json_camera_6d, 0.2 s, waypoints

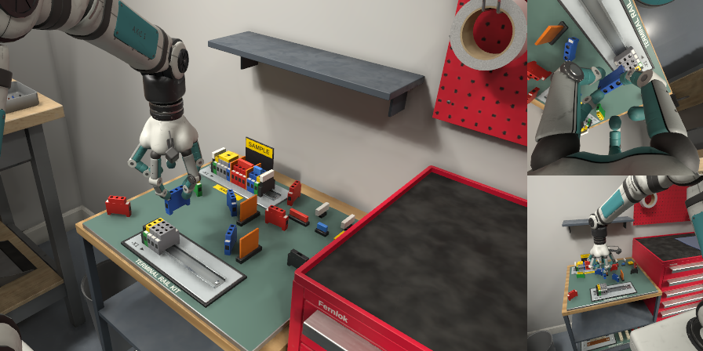R -176 19 940, -2 86 51, -75 -35 56, 44, tips 0 -37 147, 24 -8 148, 16 22 108, -16 22 108, -25 -9 148. Base. Camera 650, 3 -86 -50
{"arm": {"position": [-0.176, 0.019, 0.940], "rotation": [-0.656, 0.371, -0.657, -0.754, -0.350, 0.556], "gripper": 0.044, "thumb": [0.000, -0.037, 0.147], "index": [0.024, -0.008, 0.148], "middle": [0.016, 0.022, 0.108], "ring": [-0.016, 0.022, 0.108], "little": [-0.025, -0.009, 0.148]}, "base": [0.000, 0.000, 0.000]}

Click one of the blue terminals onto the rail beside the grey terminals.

{"arm": {"position": [-0.179, 0.059, 0.924], "rotation": [-0.663, 0.362, -0.655, -0.749, -0.347, 0.565], "gripper": 0.045, "thumb": [0.000, -0.037, 0.147], "index": [0.015, -0.007, 0.144], "middle": [0.016, 0.022, 0.108], "ring": [-0.016, 0.022, 0.108], "little": [-0.015, -0.008, 0.144]}, "base": [0.000, 0.000, 0.000]}
